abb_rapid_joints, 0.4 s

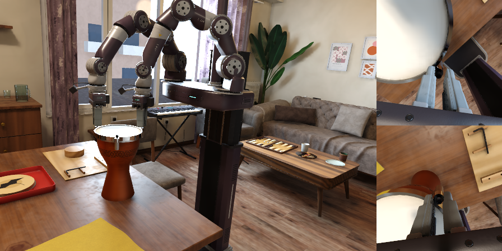R joints -11 42 22 77 1 38 -157, 514 -96 293, 0 1 -100, -20 -98 -1, 17. L joints -33 24 35 98 1 23 156, 360 -6 293, -1 -1 -100, -83 -56 1, 17. Torso joints 882. Base. Camera 945 935 575, -65 -72 -24, -75 65 8
T_ROB_R: MoveAbsJ [-11.4,42.4,22.5,76.9,0.6,37.9,-157.2], vmax, fine, tool0;
T_ROB_R: g_MoveTo 16.7;
T_ROB_L: MoveAbsJ [-32.9,24.1,34.6,98.3,1.1,23.0,156.0], vmax, fine, tool0;
T_ROB_L: g_MoveTo 16.6;
Set_torso [881.6];
Set_base [0.0,0.0,0.0];

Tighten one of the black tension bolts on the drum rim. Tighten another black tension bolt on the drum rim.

T_ROB_R: MoveAbsJ [-11.3,42.5,22.4,76.7,0.8,38.2,-166.8], vmax, fine, tool0;
T_ROB_R: g_MoveTo 2.5;
T_ROB_L: MoveAbsJ [-32.9,24.2,34.5,98.3,1.3,23.1,164.6], vmax, fine, tool0;
T_ROB_L: g_MoveTo 4.1;
Set_base [0.1,0.0,0.0];
